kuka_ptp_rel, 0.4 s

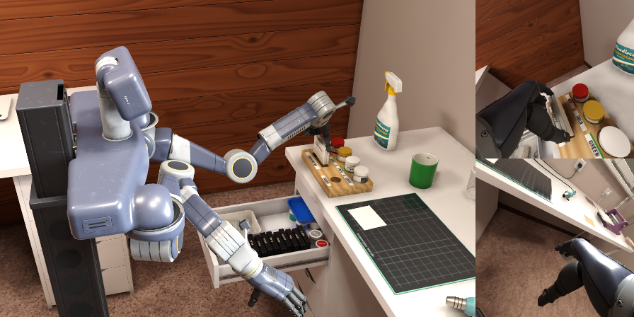R joints -70 78 101 143 -43 -71 -55, 347 -247 277, 3 1 -100, 92 -39 2, 96, tips 15 -12 123, 21 106 124, 4 106 125, -13 107 122, -28 104 102. L joints -9 74 25 43 -61 -91 78, 694 329 360, 26 2 -97, 0 -100 -2, 60, tips 15 4 124, 15 -97 126, 6 -45 63, -10 -42 56, -22 -42 51. Torso joints 382. Base. Camera 36 -1090 1254, 21 82 -53, 97 -25 0

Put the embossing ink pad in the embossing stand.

L: PTP_REL {A1 2.39, A2 1.89, A3 2.91, A4 -2.16, A5 3.22, A6 -0.47, A7 -1.96}
L: GRIP(44.7)
